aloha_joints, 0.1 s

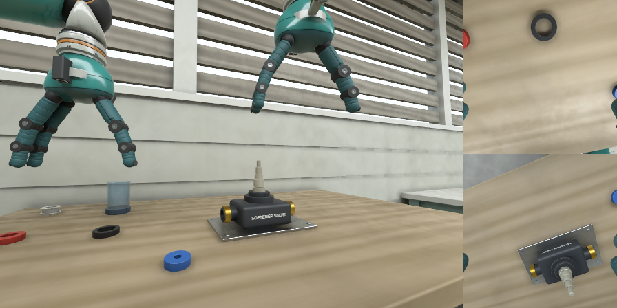R joints 145 66 -85 100 121 -97 -23, 459 -127 1074, 0 0 -100, 0 100 0, 126, tips 0 -75 146, 12 74 147, -12 74 147. L joints 121 78 -70 109 -71 98 -29, 471 214 989, 0 0 -100, 0 -100 0, 126, tips 0 75 145, 12 -74 147, -12 -74 147. Torso joints 380. Base. Camera 184 -4 980, 100 -4 5, -4 -100 0
[2.103, 1.353, -1.225, 1.909, -1.244, 1.715, -0.502, 1.00, 0.000, 0.075, 0.145, 0.012, -0.074, 0.147, -0.012, -0.074, 0.147, 2.523, 1.145, -1.488, 1.750, 2.117, -1.700, -0.406, 1.00, 0.000, -0.075, 0.146, 0.012, 0.074, 0.147, -0.012, 0.074, 0.147, 0.380, 0.000, 0.000, 0.000]

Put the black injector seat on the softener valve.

[2.103, 1.365, -1.221, 1.923, -1.241, 1.713, -0.499, 1.00, 0.000, 0.075, 0.145, 0.012, -0.074, 0.147, -0.012, -0.074, 0.147, 2.529, 1.144, -1.486, 1.758, 2.120, -1.701, -0.394, 1.00, 0.000, -0.075, 0.146, 0.012, 0.074, 0.147, -0.012, 0.074, 0.147, 0.380, 0.033, -0.018, -0.045]
